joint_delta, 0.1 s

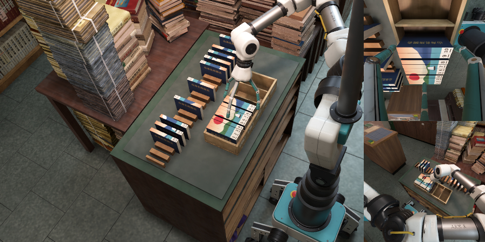R joints 116 59 -119 119 -73 58 81, 433 -111 133, 0 36 -93, -87 47 18, 162, tips 0 -91 200, 80 47 199, -68 40 203. Torso joints 274. Base. Camera -18 717 1397, 40 -42 -81, -84 -52 -15

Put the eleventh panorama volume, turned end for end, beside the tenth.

R514504516475530534474512t500487495i511506495m481510494 B500500500
